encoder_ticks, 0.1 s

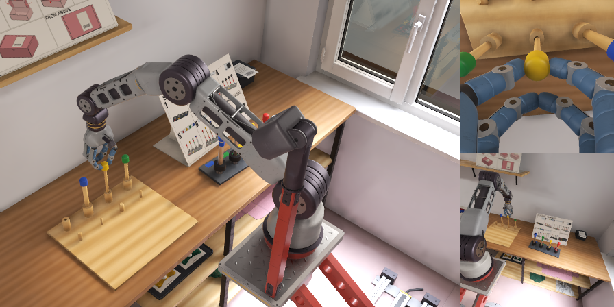R joints -12 54 72 0 54 -74, 929 141 187, 0 0 -100, 8 100 0, 18, tips 18 -17 146, 18 17 146, -18 7 142, -18 -5 142. Torso joints 474. Base. Camera -217 962 1425, 45 -61 -65, -77 -64 6
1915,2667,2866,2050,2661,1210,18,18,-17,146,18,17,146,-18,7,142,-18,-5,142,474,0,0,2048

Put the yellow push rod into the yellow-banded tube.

1915,2655,2863,2050,2677,1210,3,18,-1,140,18,-7,136,-18,-4,137,-18,6,137,474,0,0,2048
